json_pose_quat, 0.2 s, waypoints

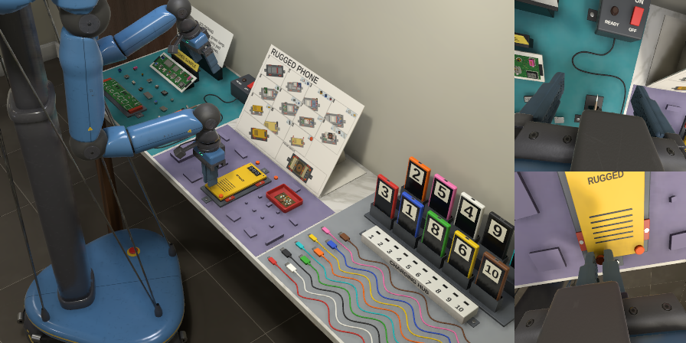R 350 -171 848, 0 -1 -100, 45 -90 1, 12. L 401 269 968, 34 6 -94, 45 -89 11, 94. Base. Camera 189 -1775 2235, 14 75 -65, 98 -18 0
{"right": {"position": [0.350, -0.171, 0.848], "rotation": [0.003, 0.973, 0.229, -0.001], "gripper": 0.012}, "left": {"position": [0.401, 0.269, 0.968], "rotation": [0.013, 0.956, 0.237, 0.172], "gripper": 0.094}, "base": [0.000, 0.000, 0.000]}

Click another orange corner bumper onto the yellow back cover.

{"right": {"position": [0.344, -0.163, 0.845], "rotation": [0.001, 0.974, 0.228, -0.001], "gripper": 0.000}, "left": {"position": [0.401, 0.268, 0.968], "rotation": [0.015, 0.956, 0.236, 0.172]}}
